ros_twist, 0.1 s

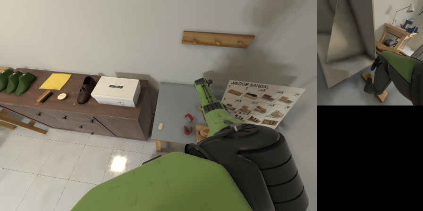R 363 -544 27, -3 -28 -96, -100 0 3, 14, tips 17 27 106, 17 67 107, 6 43 74, -10 41 67. Base. Head -22 58. Camera 114 -26 731, 49 -20 -85, -38 -93 0

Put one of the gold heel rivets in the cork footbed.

twist: {linear: {x: 0.002, y: -0.001, z: -0.052}, angular: {x: 0.02, y: -0.05, z: 0.09}}
gripper: {position: 0.014}
thumb: {thumb_x: 0.000, thumb_y: 0.000, thumb_z: 0.000}
index: {index_x: 0.000, index_y: 0.000, index_z: 0.000}
middle: {middle_x: 0.000, middle_y: 0.000, middle_z: 0.000}
ring: {ring_x: 0.000, ring_y: 0.000, ring_z: 0.000}
cmd_vel: {linear: {x: 0.000, y: 0.000}, angular: {z: 0.00}}
head: {pan: 0.00, tilt: 0.00}
